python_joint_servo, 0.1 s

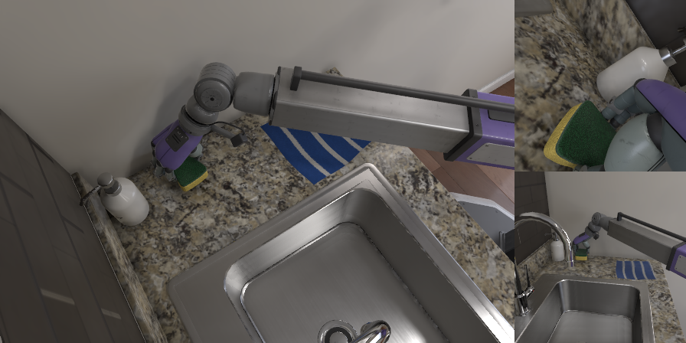R joints -6 97 304 22 -66 -54, 905 161 950, 13 -11 -99, 60 80 -1, 45, tips 17 13 123, 21 73 123, 4 72 123, -13 68 120, -28 68 108. Torso joints 552. Camera 634 484 1709, 13 -42 -90, -97 -23 -4
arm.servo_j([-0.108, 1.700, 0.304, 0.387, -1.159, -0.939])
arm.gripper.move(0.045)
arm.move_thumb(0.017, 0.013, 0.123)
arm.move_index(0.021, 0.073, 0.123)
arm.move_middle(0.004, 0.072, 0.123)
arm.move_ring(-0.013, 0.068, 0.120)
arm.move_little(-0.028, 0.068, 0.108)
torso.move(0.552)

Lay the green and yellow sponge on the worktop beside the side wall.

arm.servo_j([-0.109, 1.680, 0.301, 0.386, -1.127, -0.943])
arm.gripper.move(0.030)
arm.move_thumb(0.015, 0.017, 0.122)
arm.move_index(0.021, 0.072, 0.123)
arm.move_middle(0.004, 0.073, 0.123)
arm.move_ring(-0.013, 0.068, 0.119)
arm.move_little(-0.028, 0.070, 0.108)
